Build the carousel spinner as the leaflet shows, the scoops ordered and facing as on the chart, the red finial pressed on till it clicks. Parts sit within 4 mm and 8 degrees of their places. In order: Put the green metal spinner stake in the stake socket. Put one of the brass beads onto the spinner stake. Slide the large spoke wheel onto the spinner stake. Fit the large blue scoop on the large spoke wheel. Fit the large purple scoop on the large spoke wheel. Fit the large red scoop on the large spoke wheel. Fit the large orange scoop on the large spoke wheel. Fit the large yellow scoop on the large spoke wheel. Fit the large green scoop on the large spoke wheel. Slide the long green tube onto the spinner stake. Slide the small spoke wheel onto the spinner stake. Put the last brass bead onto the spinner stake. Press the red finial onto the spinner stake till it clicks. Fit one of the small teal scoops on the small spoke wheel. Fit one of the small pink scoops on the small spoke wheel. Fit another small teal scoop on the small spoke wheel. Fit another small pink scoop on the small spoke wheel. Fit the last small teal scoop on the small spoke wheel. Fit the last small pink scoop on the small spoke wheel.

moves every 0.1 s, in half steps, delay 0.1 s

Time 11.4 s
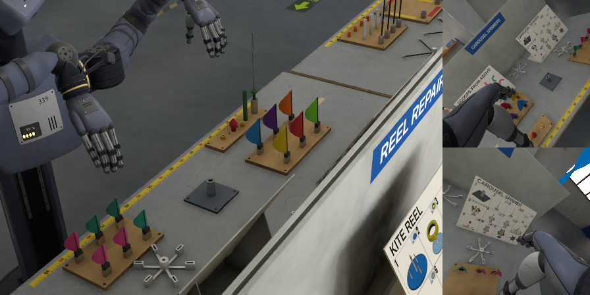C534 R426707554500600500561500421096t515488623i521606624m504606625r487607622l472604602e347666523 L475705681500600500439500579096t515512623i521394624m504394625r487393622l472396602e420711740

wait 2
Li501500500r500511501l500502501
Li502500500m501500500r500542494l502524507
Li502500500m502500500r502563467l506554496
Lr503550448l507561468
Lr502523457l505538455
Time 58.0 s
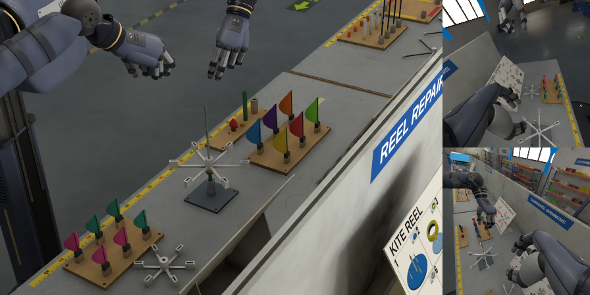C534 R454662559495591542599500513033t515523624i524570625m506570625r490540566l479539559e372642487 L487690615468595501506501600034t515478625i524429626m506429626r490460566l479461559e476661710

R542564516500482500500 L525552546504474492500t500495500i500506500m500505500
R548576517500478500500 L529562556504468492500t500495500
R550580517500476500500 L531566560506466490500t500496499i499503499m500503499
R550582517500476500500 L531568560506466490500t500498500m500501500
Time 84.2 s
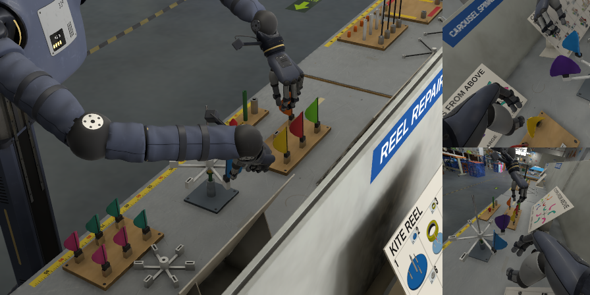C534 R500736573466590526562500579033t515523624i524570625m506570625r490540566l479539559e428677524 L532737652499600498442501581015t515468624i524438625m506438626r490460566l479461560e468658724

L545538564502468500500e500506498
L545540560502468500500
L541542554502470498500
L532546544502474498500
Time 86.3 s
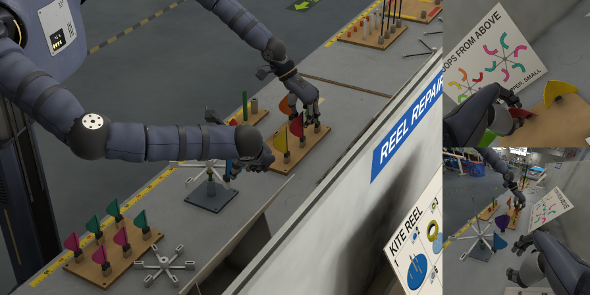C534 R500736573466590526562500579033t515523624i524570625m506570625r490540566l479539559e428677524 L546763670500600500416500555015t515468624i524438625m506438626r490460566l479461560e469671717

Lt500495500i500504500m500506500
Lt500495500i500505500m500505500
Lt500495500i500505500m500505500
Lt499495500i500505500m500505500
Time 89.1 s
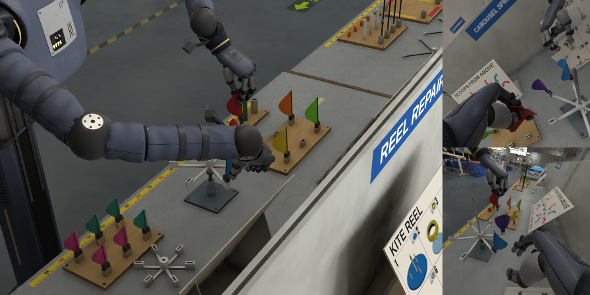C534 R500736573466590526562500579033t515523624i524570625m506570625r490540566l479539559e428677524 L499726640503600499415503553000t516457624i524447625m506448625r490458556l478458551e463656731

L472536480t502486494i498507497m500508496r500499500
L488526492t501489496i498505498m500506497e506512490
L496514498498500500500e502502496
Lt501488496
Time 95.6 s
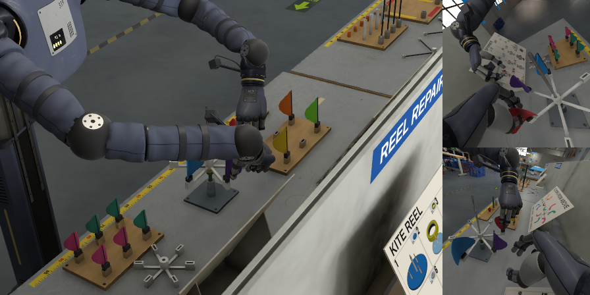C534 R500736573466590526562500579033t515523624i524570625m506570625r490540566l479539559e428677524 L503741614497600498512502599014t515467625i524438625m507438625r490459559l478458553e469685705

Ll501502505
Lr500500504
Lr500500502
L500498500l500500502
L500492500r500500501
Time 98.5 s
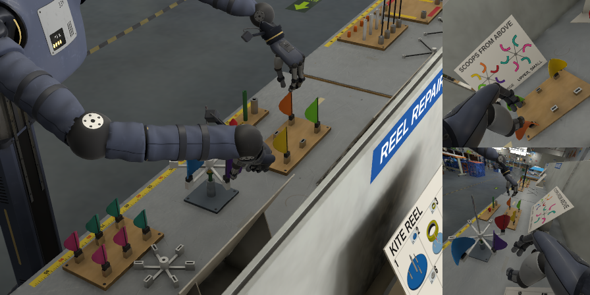C534 R500736573466590526562500579033t515523624i524570625m506570625r490540566l479539559e428677524 L538748699500600500420500560017t515469624i524437625m507438625r490460566l479461560e450673738

L504520512500494500500
hold
L500500502
hold
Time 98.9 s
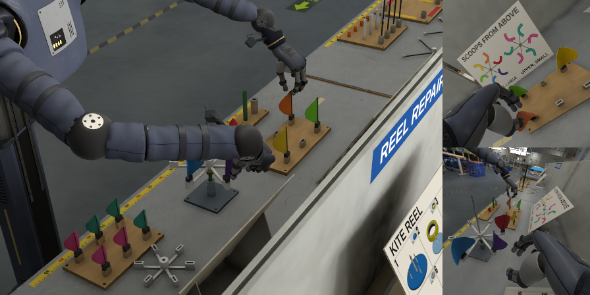C534 R500736573466590526562500579033t515523624i524570625m506570625r490540566l479539559e428677524 L540753703499600499417500556017t515469624i524437625m507438625r490460566l479461560e450675736

hold
L502512500
L502524498500498500500
L502536498
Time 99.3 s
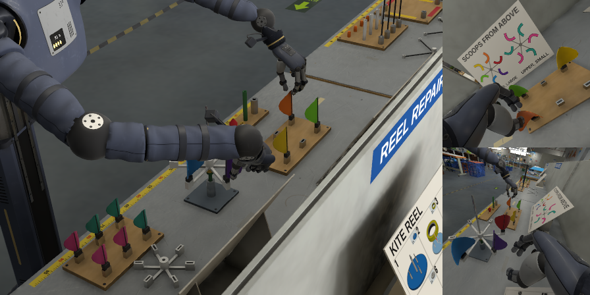C534 R500736573466590526562500579033t515523624i524570625m506570625r490540566l479539559e428677524 L540754703500600500417500555017t515469624i524437625m507438625r490460566l479461560e451676736

L502540500
L500534500
L500520498
hold
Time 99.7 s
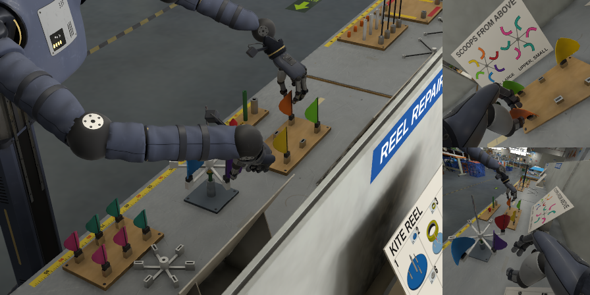C534 R500736573466590526562500579033t515523624i524570625m506570625r490540566l479539559e428677524 L541762703499600500416500555017t515469624i524437625m507438625r490460566l479461560e452680733

hold
Lt500497500i500504500m500504500
Lt500496500i500505500m500505500
Lt500496500i500505500m500505500
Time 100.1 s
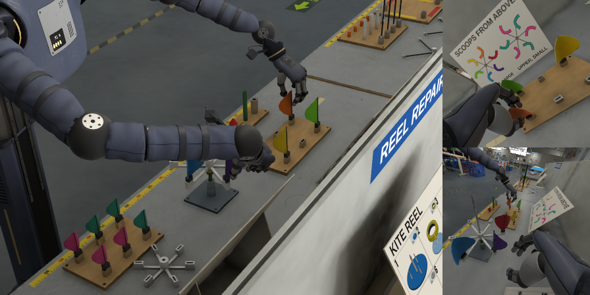C534 R500736573466590526562500579033t515523624i524570625m506570625r490540566l479539559e428677524 L541763703500600500416500555015t515468624i524438625m507438625r490460566l479461560e452681732

Lt500496500i500505500m500506500
L500500500t500497500i500505500m500506500
Lt500496500i500506500m500506500
Lt500496501i499505500
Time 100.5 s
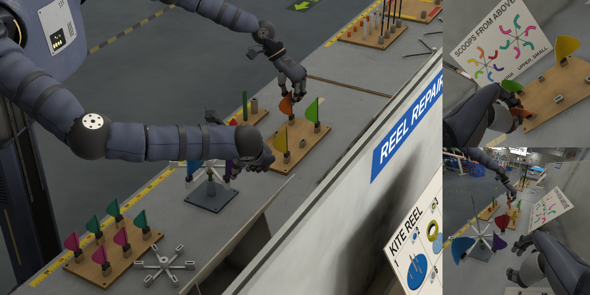C534 R500736573466590526562500579033t515523624i524570625m506570625r490540566l479539559e428677524 L541763703500600500416500555003t515463624i524445626m507446626r490460566l479461560e452681732

Lt500496500m500501499
Lt500499500m499502499
Lt500495498i499504498m499504498r500500499l500500499
Lt501491496i499506497m499506497r500500497l500500497
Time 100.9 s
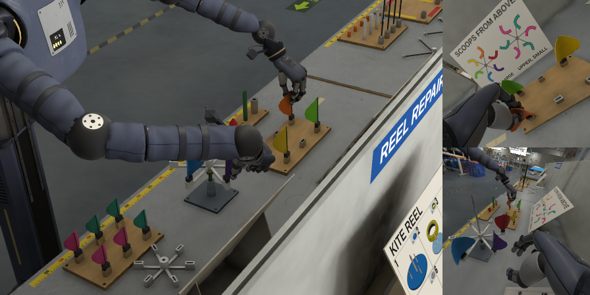C534 R500736573466590526562500579033t515523624i524570625m506570625r490540566l479539559e428677524 L541763703500600500416500555000t515461625i524448626m507448626r490460566l479461560e452681732

Lt501492497i499505498m500505498
Lr500500497l500500497
Lt501491497m500505498r500500497l500500498
L498490500t501489496i498506498m499506497r500500497l501499498
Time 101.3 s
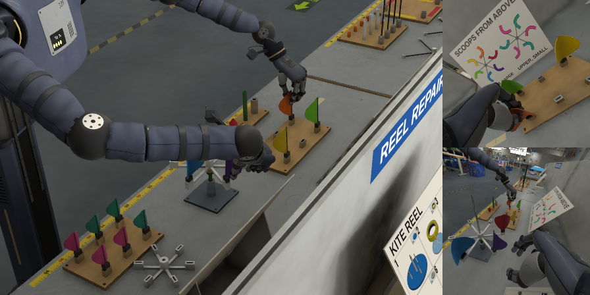C534 R500736573466590526562500579033t515523624i524570625m506570625r490540566l479539559e428677524 L541763703500600500416500555000t515460624i524449626m506449625r490460563l479461557e452681732

L498478500r500500497l501499498
L500452500t501488495i498507497m499507496r500500497l500499498
L496432496t501486495l500500498
L490418484r500499498l500500498
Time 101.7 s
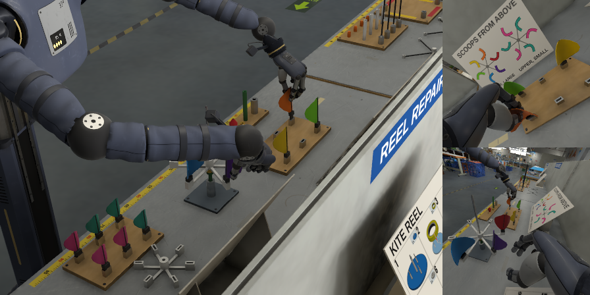C534 R500736573466590526562500579033t515523624i524570625m506570625r490540566l479539559e428677524 L541758703500600500416500555000t515460624i523449626m506450625r491460559l479460554e451678734

L482416474l500499498
L474422464500500498500t501485494i498507497m499507496r499499499
L467432454t501484494i498508497r499499499
L459440440498500500500l500499499
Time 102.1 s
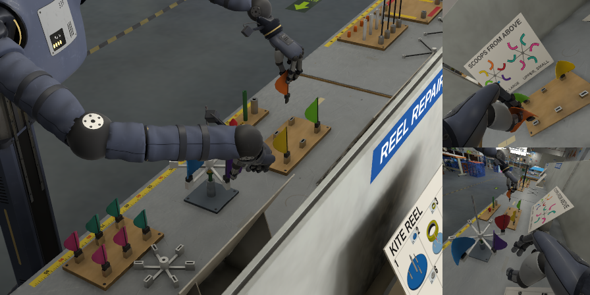C534 R500736573466590526562500579033t515523624i524570625m506570625r490540566l479539559e428677524 L537741698501600500416501555000t515460624i524449625m506450625r490459557l479459552e447669741

L451448431r500499499
L445460423r500499499
L443468419e496486506
L443476419498500500500
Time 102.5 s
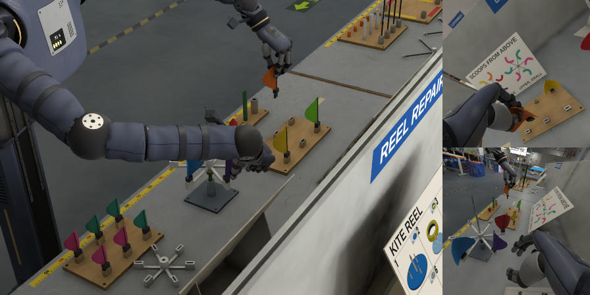C534 R500736573466590526562500579033t515523624i524570625m506570625r490540566l479539559e428677524 L527729684501600500416501555000t515460624i524450625m505450625r490458556l478458551e445663745

L443482419
L441490415498500500500
L441496415
L441500417500498500500
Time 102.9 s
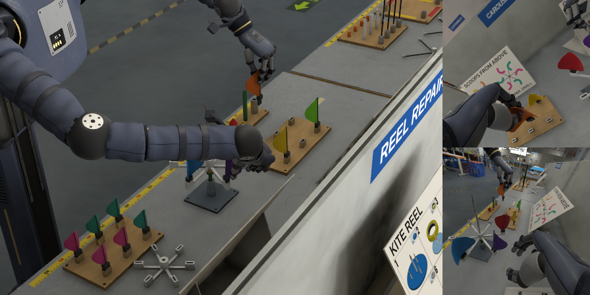C534 R500736573466590526562500579033t515523624i524570625m506570625r490540566l479539559e428677524 L514725666502600499416502555000t515460624i524450625m505450625r490458556l478458551e446664744

L443504421
L443510419498500500500
L443516421
L449524429e526544458
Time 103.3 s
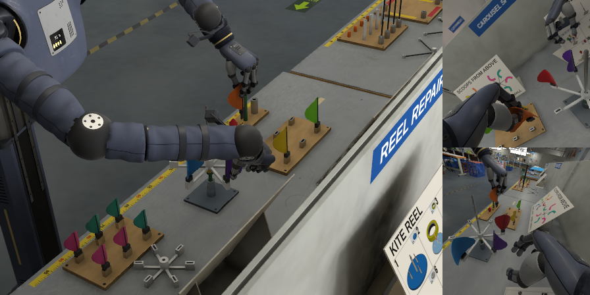C534 R500736573466590526562500579033t515523624i524570625m506570625r490540566l479539559e428677524 L501726648502600498416503554000t515460624i524450625m505450625r490458556l478458551e450672738

L459530442
L476526464500500498500
L488522484
L496512496
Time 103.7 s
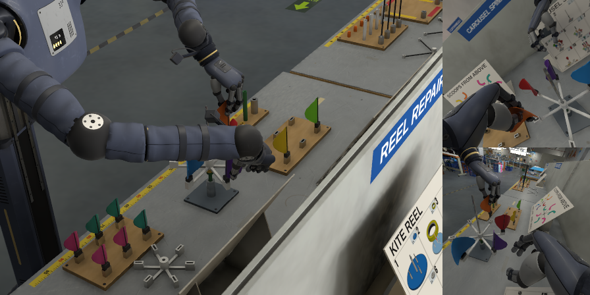C534 R500736573466590526562500579033t515523624i524570625m506570625r490540566l479539559e428677524 L493732636503600498416503554000t515460624i524450625m505450625r490458556l478458551e454681730

hold
L500500500
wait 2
L500500500
L500502500498498500500
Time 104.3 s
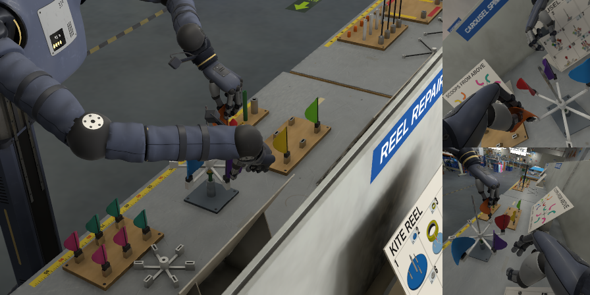C534 R500736573466590526562500579033t515523624i524570625m506570625r490540566l479539559e428677524 L492733635503600498416504554000t515460624i524450625m505450625r490458556l478458551e454682730

L502504500
L502508502498498498500
L500510500498498498500
L500512500498498500500
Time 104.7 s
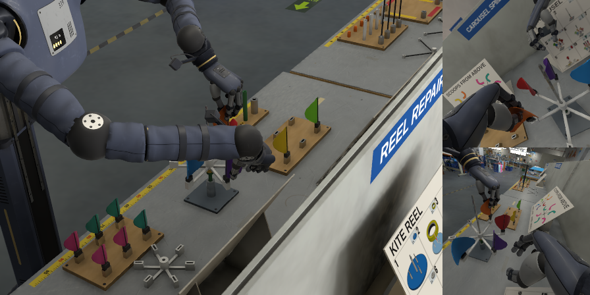C534 R500736573466590526562500579033t515523624i524570625m506570625r490540566l479539559e428677524 L492735636504600496415505553000t515460624i524450625m505450625r490458556l478458551e453683730

L500512500
L500514500
L500518500t500484494i497509496m500507497r500499500
L500520500
